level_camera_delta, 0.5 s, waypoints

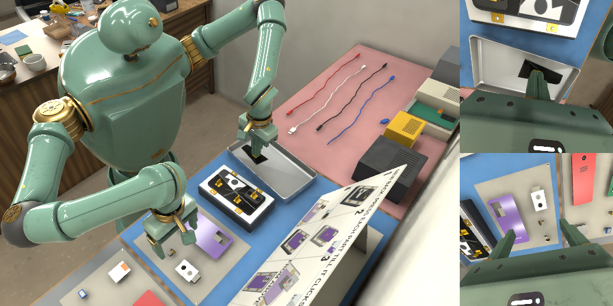R -132 679 358, 0 100 0, -67 0 -74, 90. L 71 704 659, 0 100 -1, -69 0 73, 0. Base. Camera 790, -1 73 68, 100 1 0

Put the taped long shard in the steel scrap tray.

R500500500 L550546562501508499500 B500500500
